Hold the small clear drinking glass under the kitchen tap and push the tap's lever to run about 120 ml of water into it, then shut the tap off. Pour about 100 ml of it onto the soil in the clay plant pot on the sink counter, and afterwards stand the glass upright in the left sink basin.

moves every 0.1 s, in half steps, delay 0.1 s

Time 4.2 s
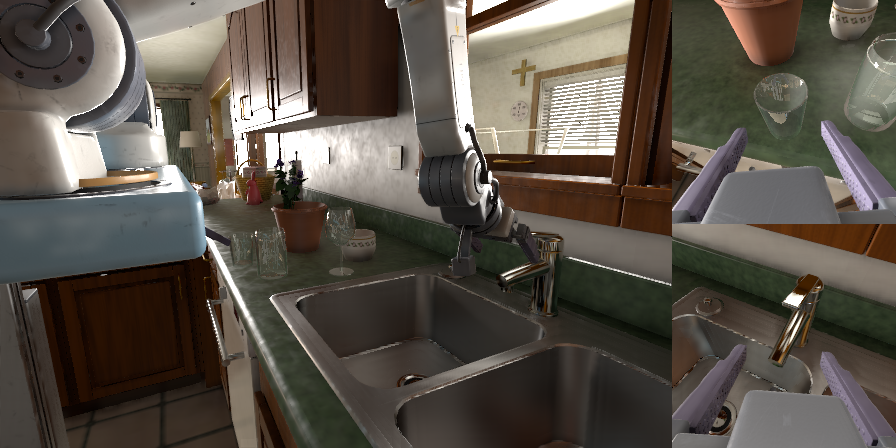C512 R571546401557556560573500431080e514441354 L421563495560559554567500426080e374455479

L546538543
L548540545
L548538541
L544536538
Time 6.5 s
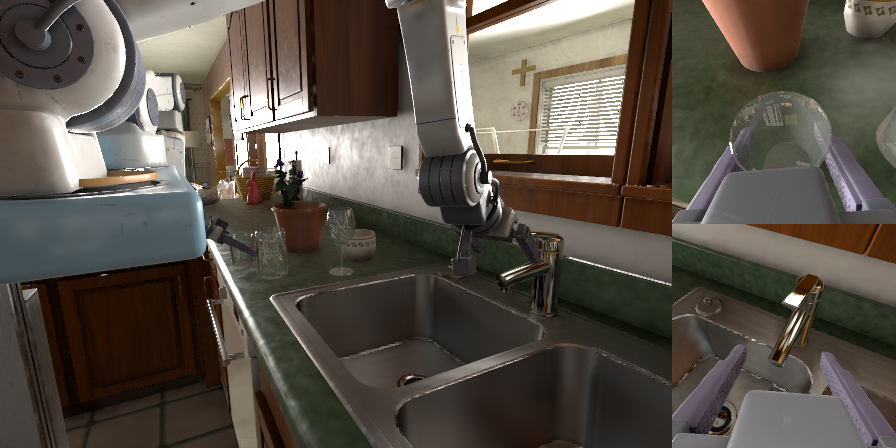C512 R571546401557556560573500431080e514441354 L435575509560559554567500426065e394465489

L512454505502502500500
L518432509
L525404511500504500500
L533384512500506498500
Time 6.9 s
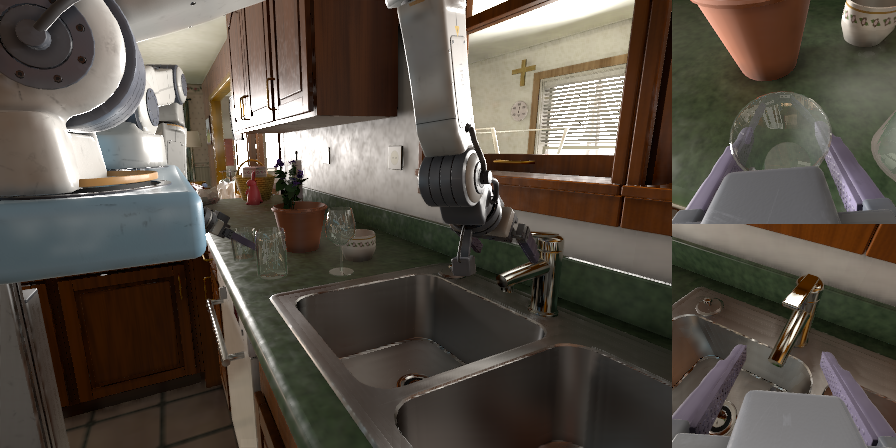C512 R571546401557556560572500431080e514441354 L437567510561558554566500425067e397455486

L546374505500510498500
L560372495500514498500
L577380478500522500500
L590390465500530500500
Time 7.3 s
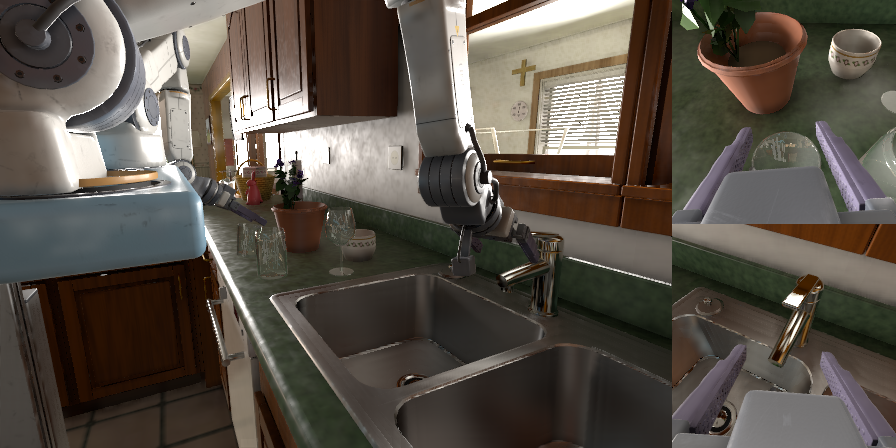C512 R571546401557556560572500431080e514441354 L445547511564558550562500421060e406434476

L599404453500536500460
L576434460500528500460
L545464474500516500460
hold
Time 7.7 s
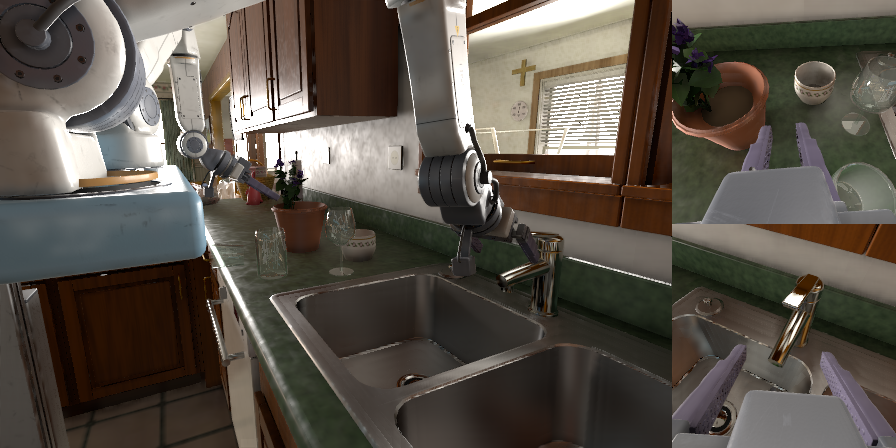C512 R571546401557556560572500431080e514441354 L459533504571559539548500412001e413423466

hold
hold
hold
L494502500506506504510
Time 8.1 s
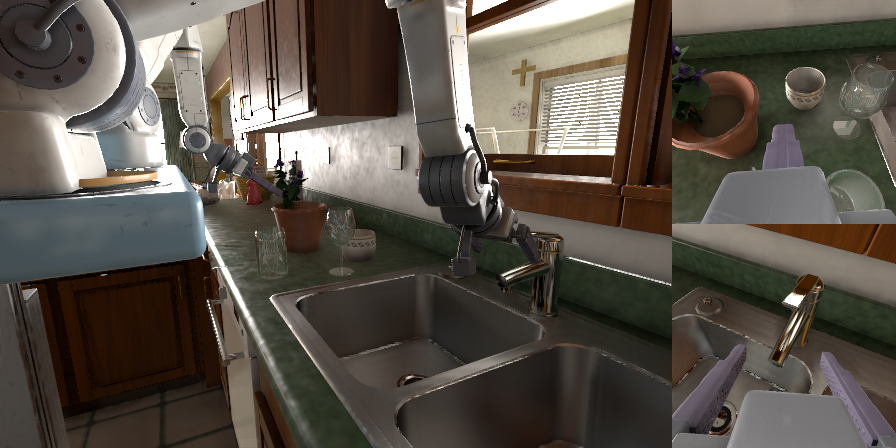C512 R571546401557556560573500431080e514441354 L460532503572558538547500412000e414422466

L486502501515512511516
L474506503527524518500
L464510502539536526516
L452514503550550535500
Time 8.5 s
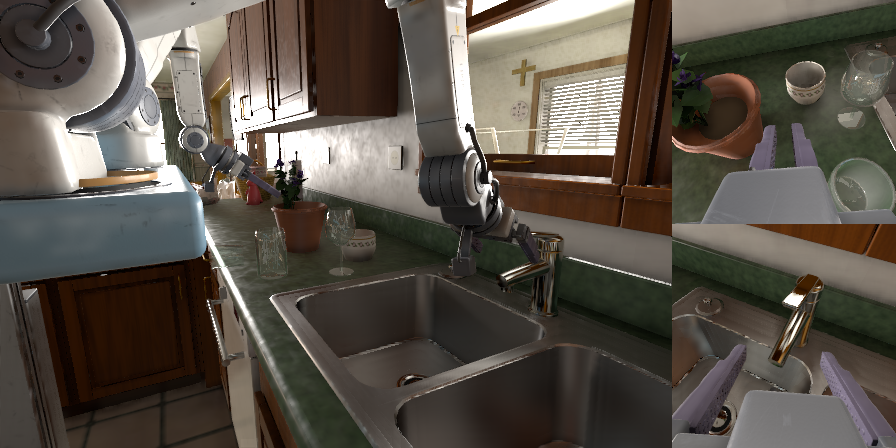C512 R571546401557556560573500431080e514441354 L457533504571560537536515408032e411422466

L446518503560560541516
L442520503564566544500
L442524503566572546516
L444526501568574546500
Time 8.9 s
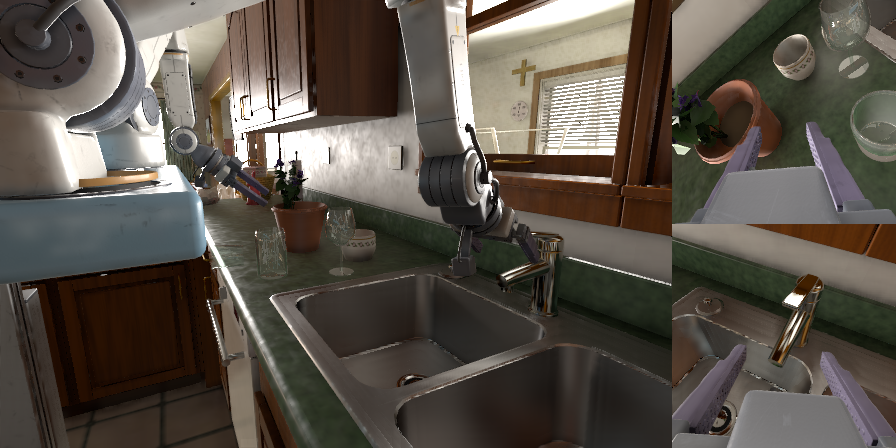C512 R571546401557556560573500431080e514441354 L448536504569564534495550414064e405423467

L446528501568578544516
L448530499566580544500
L448532501566582544500
L450532499566586542500
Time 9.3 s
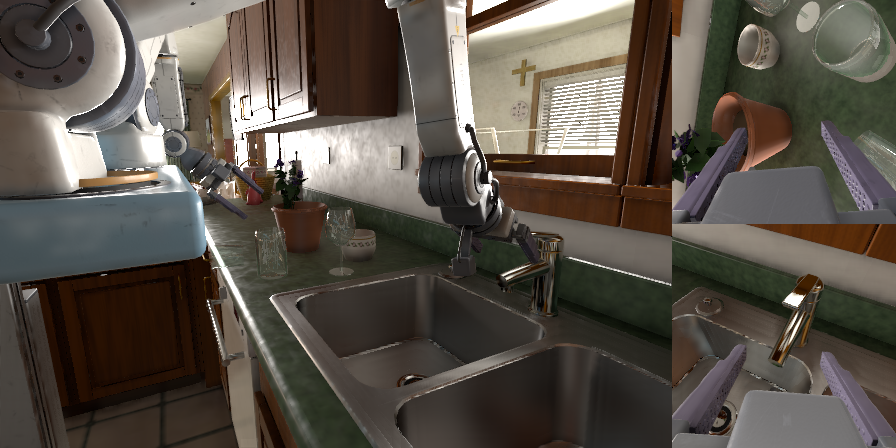C512 R571546401557556560573500431080e514441354 L439541504566570529448570450080e400425468

L452534499564588542500
L454538497562592539500
L458540498562594537500
L460542498562596535500
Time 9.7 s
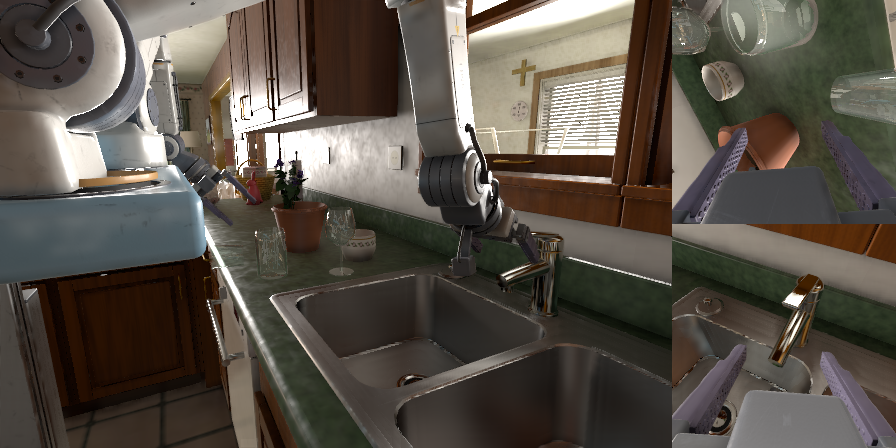C512 R571546401557556560573500431080e514441354 L432547504562575522422562509080e396428470

L460544496560598535500
L462544496558600533500
L464546496556602531500
L470544496551596527500
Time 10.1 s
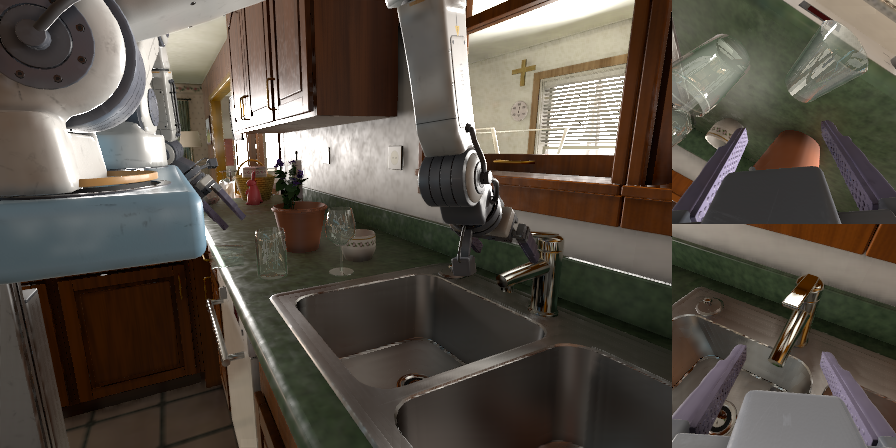C512 R571546401557556560573500431080e514441354 L425554503557581514435534568080e394432473

L474540497545586522500
L480532497533566516500
L486524497523548511500
L492514498514528507500
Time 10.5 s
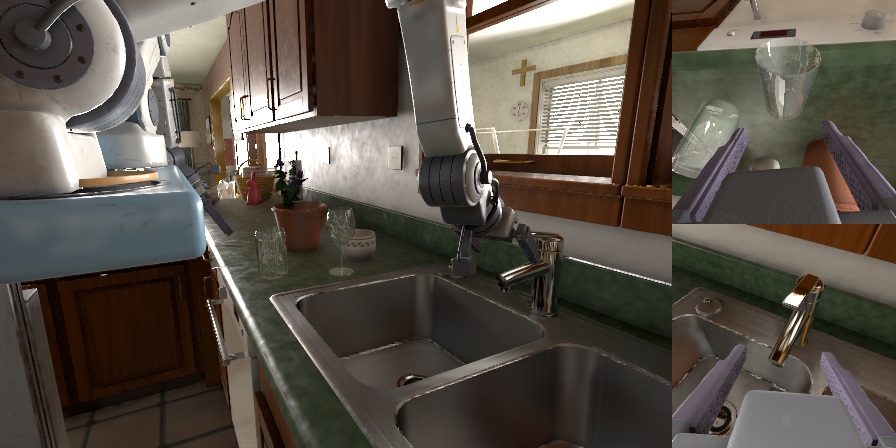C512 R571546401557556560573500431080e514441354 L422560503553584508467511594080e393436476

L496506498508514504500
hold
L500500500
hold
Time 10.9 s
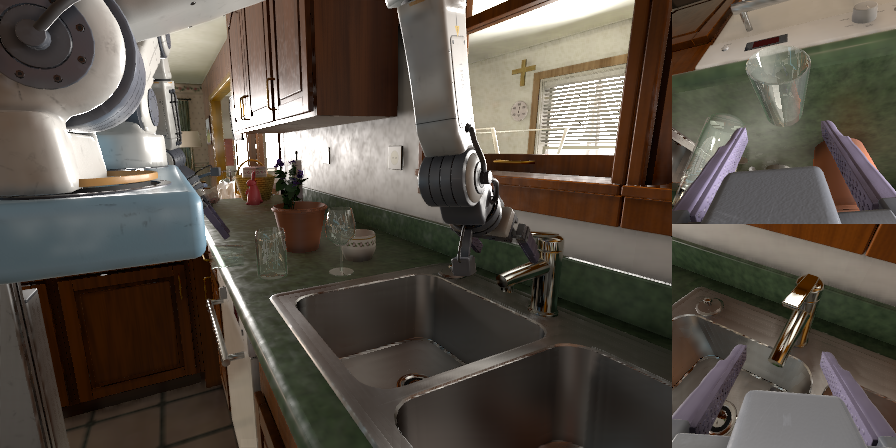C512 R571546401557556560572500431080e514441354 L421560503552585508473508596080e393436476

hold
L500508498
L500518498
L500536496500502500500
L500550494
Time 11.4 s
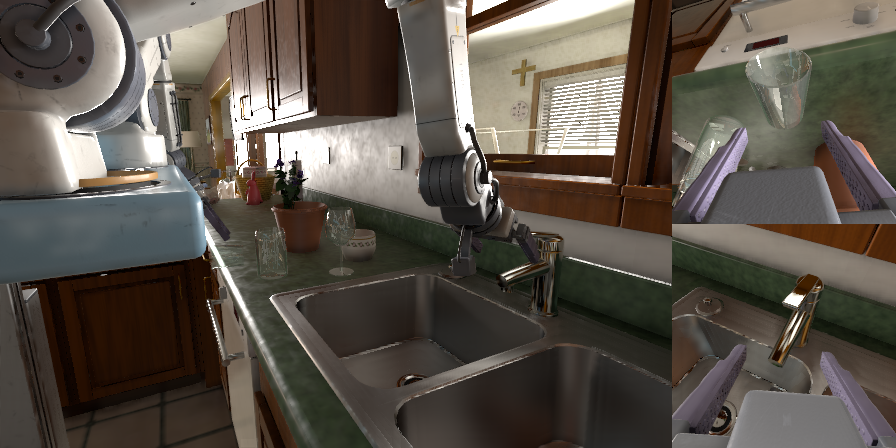C512 R571546401557556560573500431080e514441354 L421563502552585508473508596080e393438477

L500560494
L500562494
L500560496
L500556494
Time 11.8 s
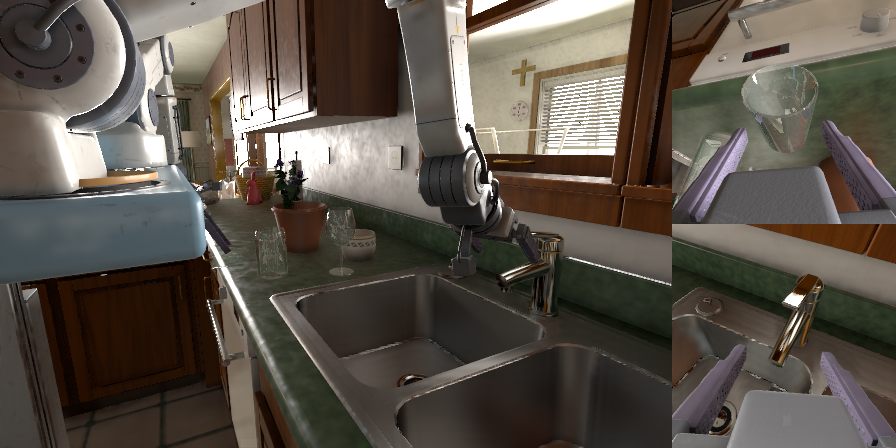C512 R571546401557556560573500431080e514441354 L422573501552585507474508596080e392447482

L500546496
L500534496
L498520498
L498510500
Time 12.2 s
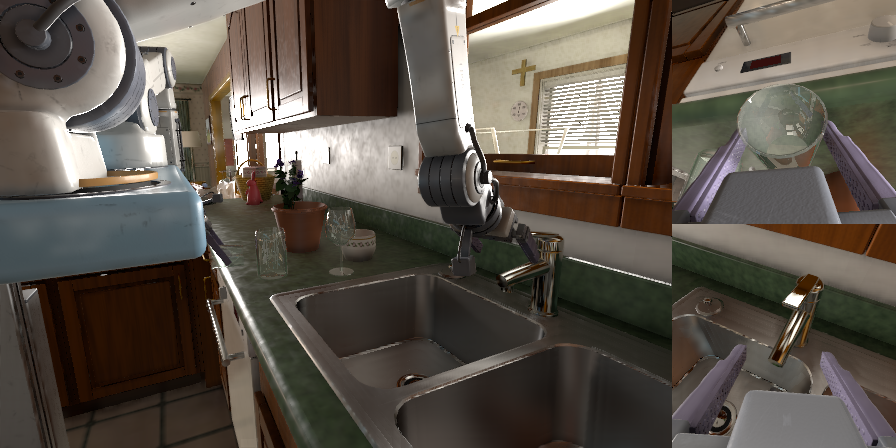C512 R571546401557556560573500431080e514441354 L422579501552585508473508596080e391453484

hold
hold
hold
L500500500500500500460
L502500500500502500460
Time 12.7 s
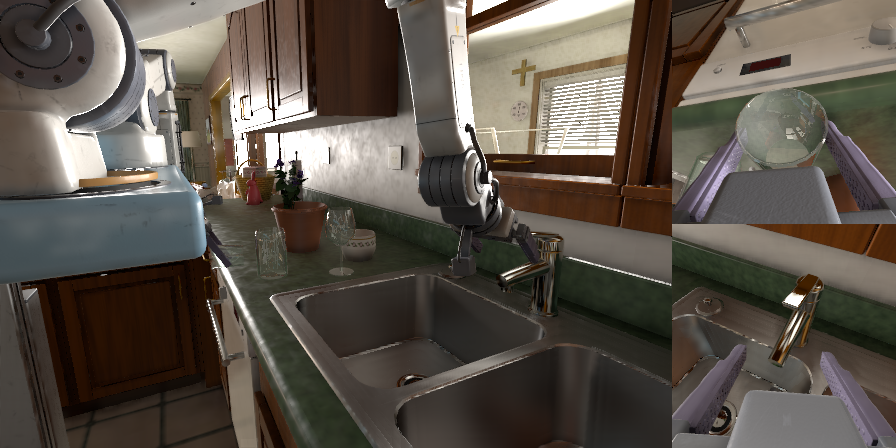C512 R571546401557556560573500431080e514441354 L421580501552585508473508596079e391453484

L502500500500502500460
L500500500500500500490
L500500500500500500490
L500500500500500500490
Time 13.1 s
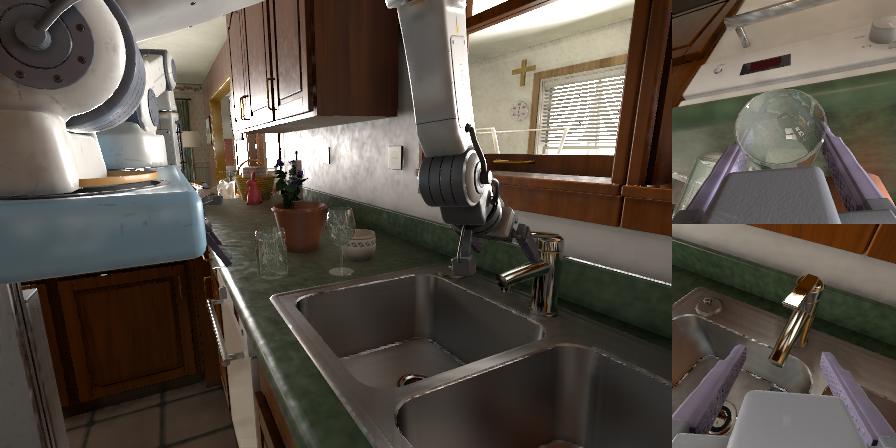C512 R571546401557556560572500431080e514441354 L422580501552585507474508596066e391453484

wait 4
L500490500
L500478500
L502454500498496500500
L506434498494490498500
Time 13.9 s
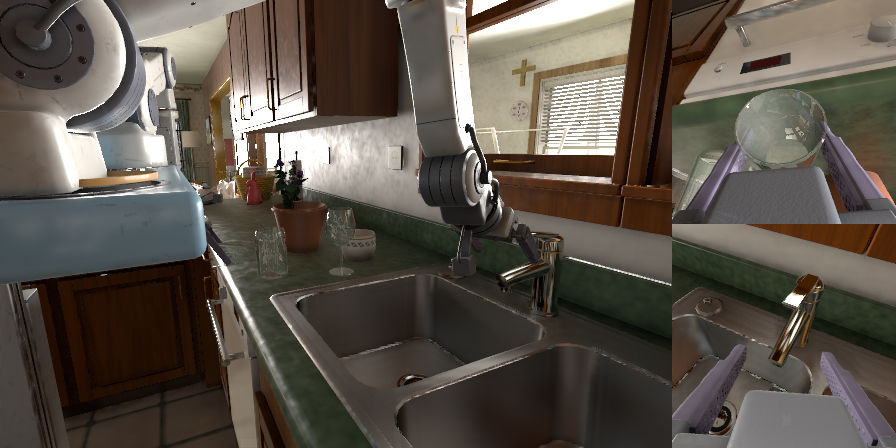C512 R571546401557556560572500431080e514441354 L422577501552585507474508596066e392450483

L516420499488480495500
L524414497482470493500
L532414496478462491500
L538416494476458491500
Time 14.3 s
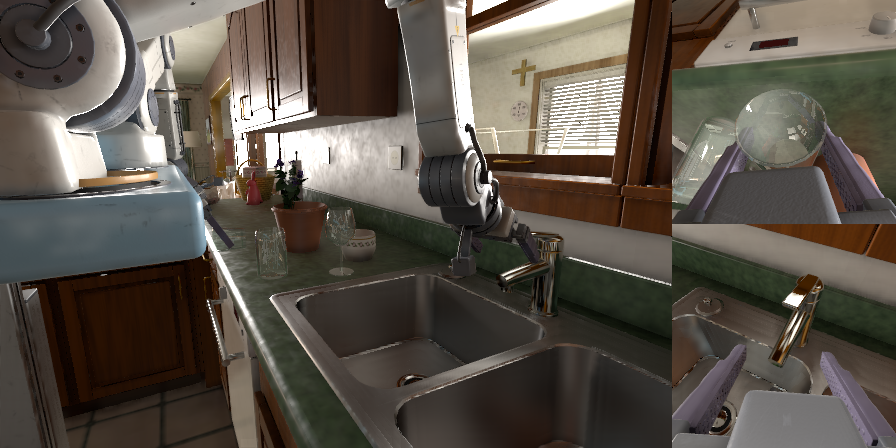C512 R571546401557556560572500431080e514441354 L425564501553584508460516590066e395439478

L545418488474458491500
L549422485475458489500
L557426477473458488500
L564428471473458486500
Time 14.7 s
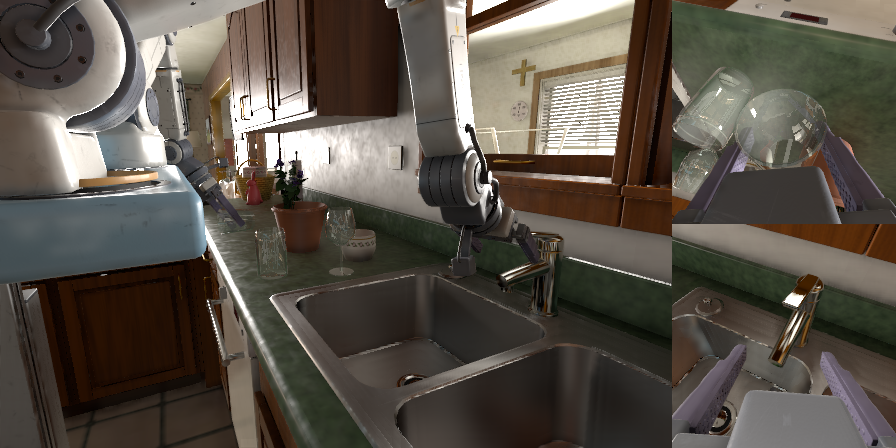C512 R571546401557556560572500431080e514441354 L433551499556582509441531575066e400428471

L570432466471460486500
L574434462471460486500
L578434460471462486500
L580436458471462484500
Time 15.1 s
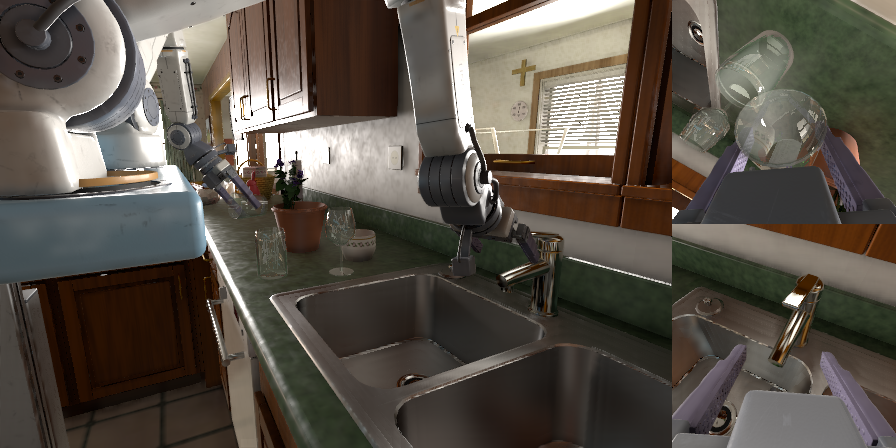C512 R571546401557556560572500431080e514441354 L445540493560580509429546554066e408420463

L581438456471462484500
L583440456471462486500
L585444453469462486500
L589448449467464486500
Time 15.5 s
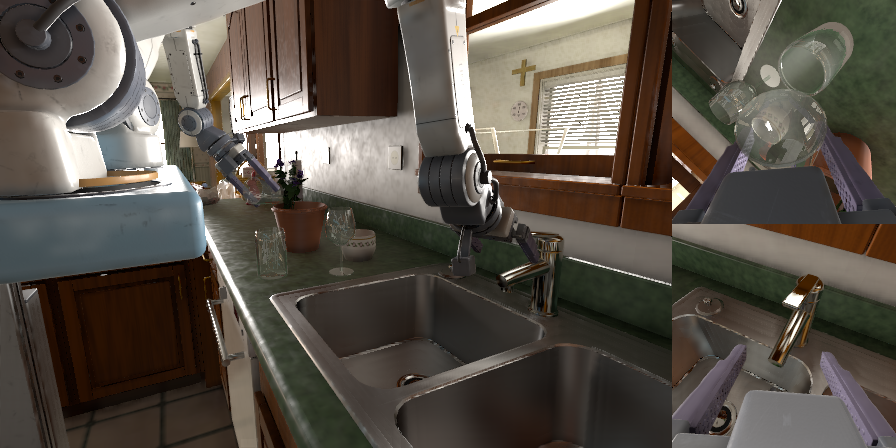C512 R571546401557556560572500431080e514441354 L458530486564577510424559529066e415413453

L591456445465464486500
L593460441465466486500
L596468437465468486500
L598474431463470486500
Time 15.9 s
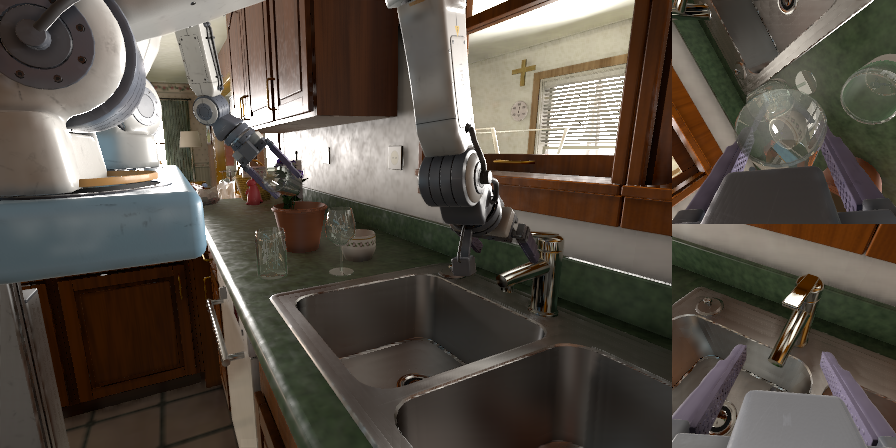C512 R571546401557556560572500431080e514441354 L474523477567573508426568501066e422409445

L602482427461472486500
L606488424459474486500
L606496422457476488500
L606504422457476488500
